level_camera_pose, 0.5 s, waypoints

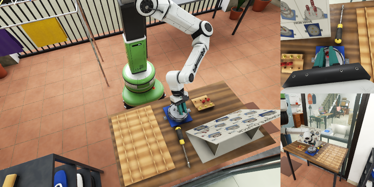R 200 780 382, 26 82 -51, -89 0 -45, 16. Base. Camera 884, -6 83 56, 100 7 0
R550695346526582449411500455016 B500500500

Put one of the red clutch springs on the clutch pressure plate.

R550696346528579445411500455010
